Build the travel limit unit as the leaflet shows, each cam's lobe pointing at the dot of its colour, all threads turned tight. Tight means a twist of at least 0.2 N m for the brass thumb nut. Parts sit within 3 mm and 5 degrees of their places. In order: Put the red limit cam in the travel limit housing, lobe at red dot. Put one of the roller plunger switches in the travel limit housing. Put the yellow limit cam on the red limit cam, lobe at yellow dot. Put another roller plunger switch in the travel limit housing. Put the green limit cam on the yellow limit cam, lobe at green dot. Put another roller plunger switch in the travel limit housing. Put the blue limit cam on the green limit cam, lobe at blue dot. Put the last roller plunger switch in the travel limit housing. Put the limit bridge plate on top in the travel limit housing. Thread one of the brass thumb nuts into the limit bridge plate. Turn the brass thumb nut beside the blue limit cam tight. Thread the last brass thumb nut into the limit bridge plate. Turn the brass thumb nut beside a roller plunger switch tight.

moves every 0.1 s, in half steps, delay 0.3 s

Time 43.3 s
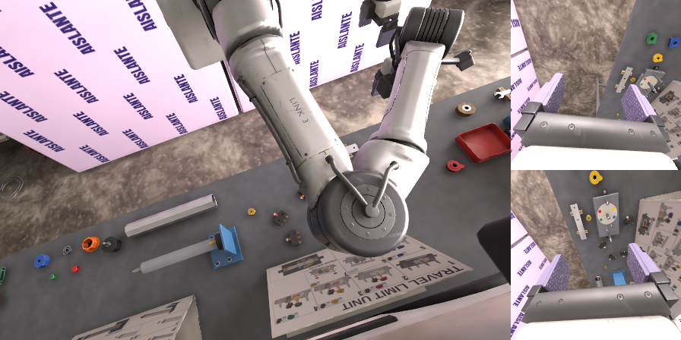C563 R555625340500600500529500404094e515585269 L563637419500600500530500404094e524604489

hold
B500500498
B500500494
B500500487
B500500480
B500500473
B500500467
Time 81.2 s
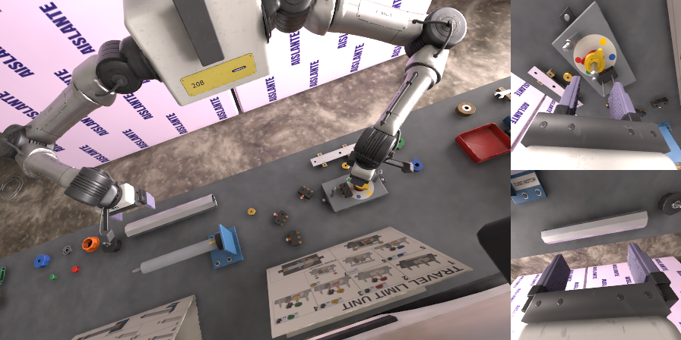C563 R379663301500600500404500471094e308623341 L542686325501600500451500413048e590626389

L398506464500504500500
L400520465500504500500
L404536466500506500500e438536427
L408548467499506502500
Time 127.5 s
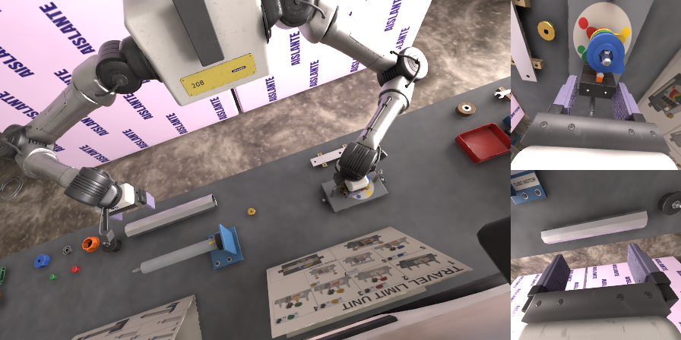C563 R378662301500600500404500471094e308623341 L538692322500600500529500404057e581647391

L499516584
L499540587
L501550585
L500554582
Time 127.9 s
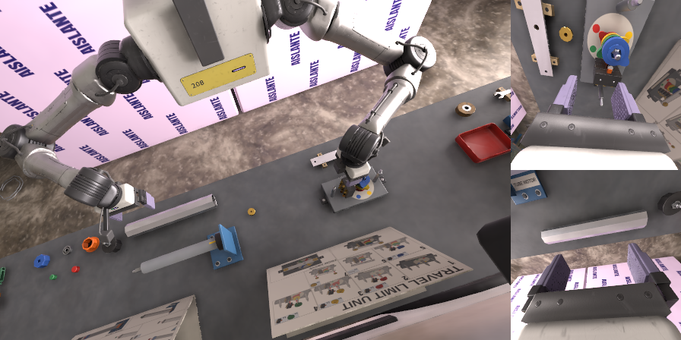C563 R379663301500600500404500471094e308623341 L538687332500600500529500404057e586643401

L500552582
L500542567500498500500
L501530547
L500516526
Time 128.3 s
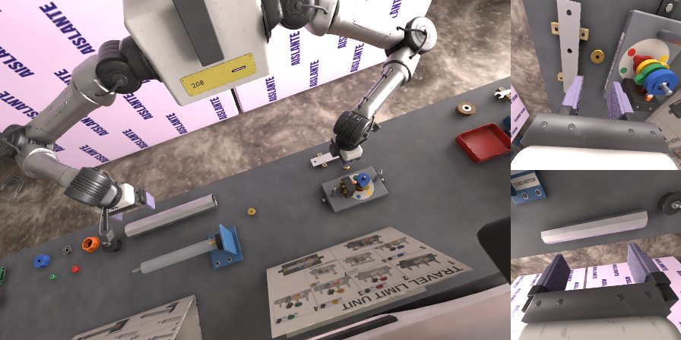C563 R378663301500600500404500471094e308623341 L538697350500600500529500404042e588639415

L500508513
hold
hold
L500500500
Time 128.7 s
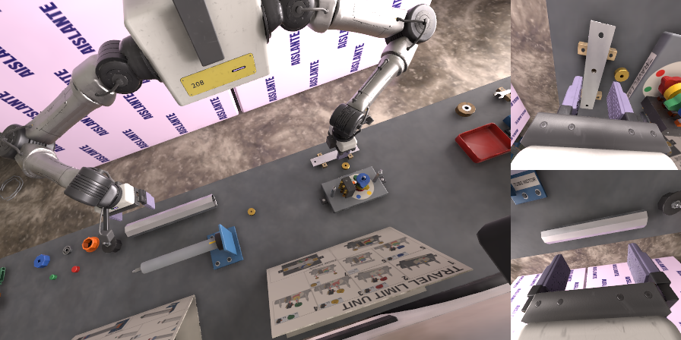C563 R378663301500600500404500471094e308623341 L538703359500600500530500405042e589637420

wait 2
L499512502
L499524502500502500500
L497534503
L499538502500500500460
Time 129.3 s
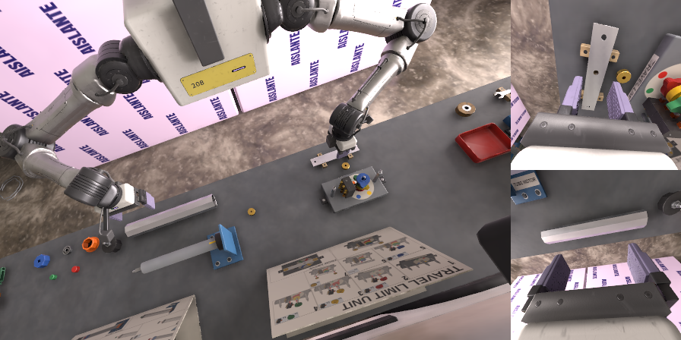C563 R379663301500600500404500471094e308623341 L538705360500600500530500404042e589637420

L500532500500500500460e497510495
L500520500500500500460
L503508500500500500460
hold
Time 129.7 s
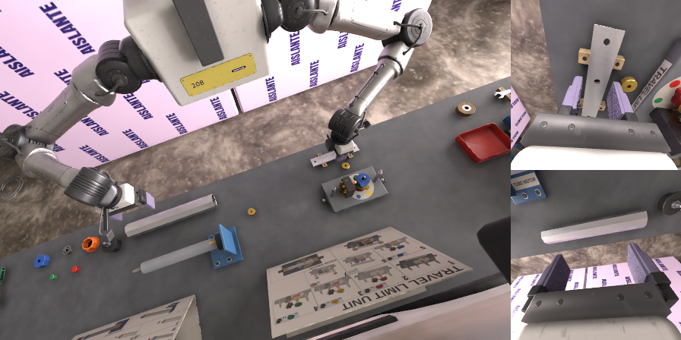C563 R378663301500600500404500471094e308623341 L537711360500600500529500404040e587640420

hold
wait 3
L501484498
L502464491
L510446472
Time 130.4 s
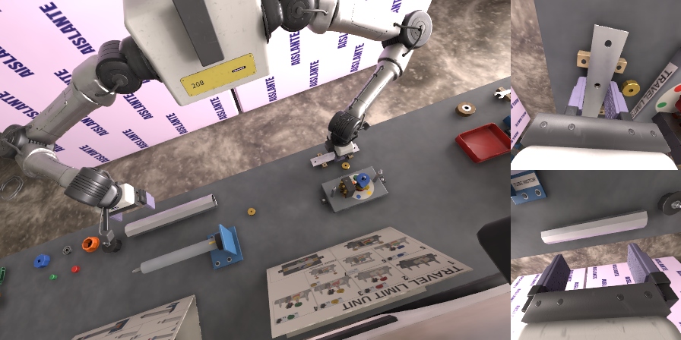C563 R378663301500600500404500471094e308623341 L538712360500600500529500404031e587640420

L515440450
L519438435
L520440431
L521440432
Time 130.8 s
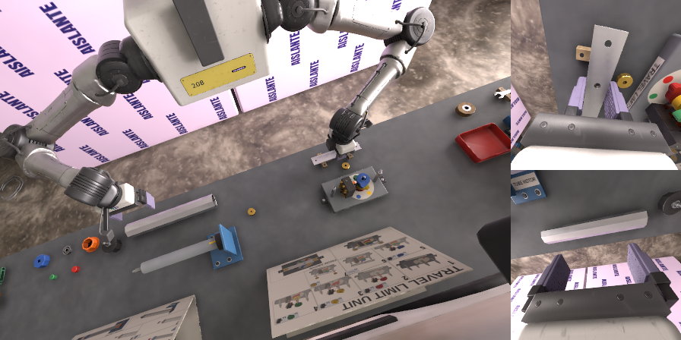C563 R378663301500600500404500471094e308623341 L539702355500600500529500404031e589638417

L522442431
L521450427
L522462425
L519478435
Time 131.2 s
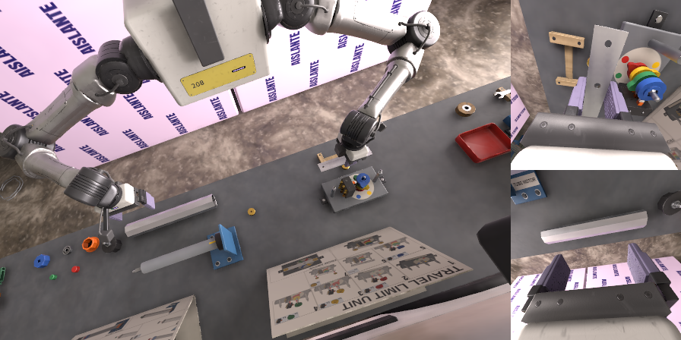C563 R378663301500600500404500471094e308623341 L543691342500600500529500404031e589638408

L515494450
L507506475
L503512493
L500512500
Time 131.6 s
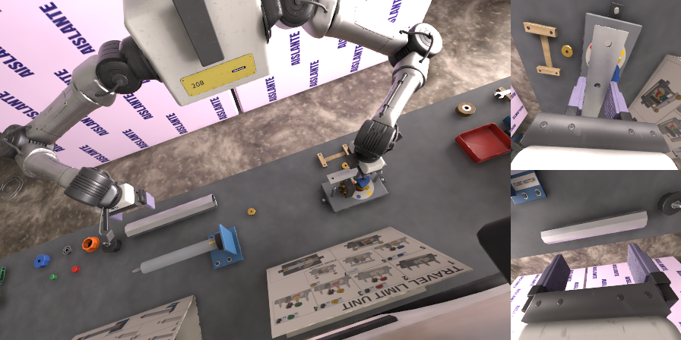C563 R378662301500600500404500471094e308623341 L548684327500600501529501404031e587640398

L500508500
L500504500
hold
hold
